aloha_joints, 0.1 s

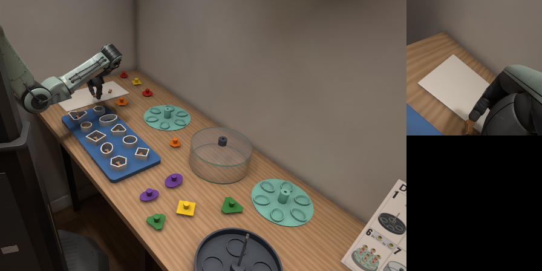R joints 58 13 96 39 -102 -76, 430 -314 86, 2 1 -100, 88 48 2, 13, tips 20 33 148, 21 76 150, 8 54 76, -14 52 68. Torso joints 774. Base. Camera -919 -326 812, 75 -31 -58, -31 -95 10
[1.007, 0.224, 1.672, 0.681, -1.784, -1.321, 0.11, 0.020, 0.033, 0.148, 0.021, 0.076, 0.150, 0.008, 0.054, 0.076, -0.014, 0.052, 0.068, 0.774, 0.000, 0.000, 0.000]

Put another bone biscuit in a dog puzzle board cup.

[1.127, 0.153, 1.770, 0.672, -1.797, -1.279, 0.00, 0.021, 0.043, 0.146, 0.022, 0.066, 0.148, 0.008, 0.054, 0.076, -0.014, 0.052, 0.068, 0.774, 0.000, 0.000, 0.000]
